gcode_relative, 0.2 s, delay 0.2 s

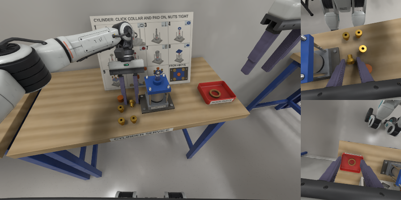R 463 -322 198, 0 0 -100, -19 98 0, 62. L 479 85 17, -48 -7 -88, -15 99 0, 37. Base. Head 0 50. Camera 147 1 423, 64 1 -77, 1 -100 0

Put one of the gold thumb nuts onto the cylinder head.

T2 G91 G1 X0.4 Y0.1 Z-0.1 A0.0 B0.0 C-0.3 S0.0
